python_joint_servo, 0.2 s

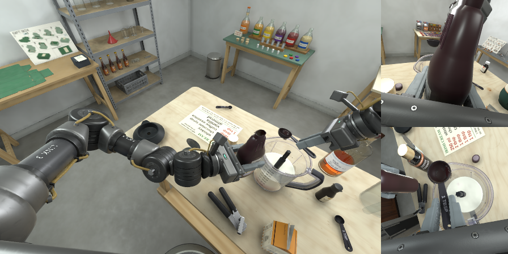R joints 115 69 -113 126 -55 14 -72, 449 -308 286, 18 48 -86, 70 -68 -23, 17. L joints 68 14 -109 122 23 -39 -123, 406 -159 267, 36 -92 -17, -93 -36 -1, 52. Torso joints 920. Base. Head 5 49. Camera 129 7 693, 66 6 -75, 9 -100 0
right.servo_j([2.012, 1.212, -1.964, 2.194, -0.965, 0.241, -1.253])
right.gripper.move(0.017)
left.servo_j([1.180, 0.250, -1.899, 2.130, 0.400, -0.686, -2.154])
left.gripper.move(0.052)
torso.move(0.920)
base.move(0.000, 0.000, 0.000)
head.move(0.086, 0.849)

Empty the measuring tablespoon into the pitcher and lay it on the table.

right.servo_j([2.045, 1.184, -1.966, 2.306, -1.013, 0.044, -1.215])
right.gripper.move(0.013)
left.servo_j([1.183, 0.250, -1.898, 2.131, 0.398, -0.688, -2.150])
left.gripper.move(0.048)
